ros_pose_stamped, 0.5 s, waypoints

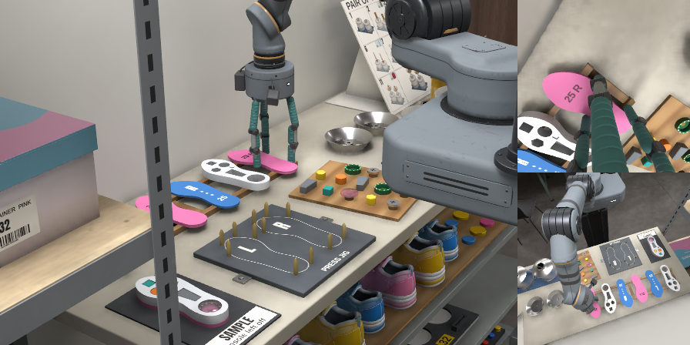R 611 -197 26, -1 0 -100, -13 -99 0, 70. Camera -386 1154 740, 55 -73 -41, -80 -60 -2
pose: {position: {x: 0.6115, y: -0.1974, z: 0.0259}, orientation: {x: -0.998, y: 0.065, z: 0.005, w: 0.001}}
gripper: {position: 0.0701}

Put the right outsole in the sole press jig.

pose: {position: {x: 0.6105, y: -0.1966, z: 0.0395}, orientation: {x: -0.998, y: 0.065, z: 0.003, w: 0.001}}
gripper: {position: 0.0634}
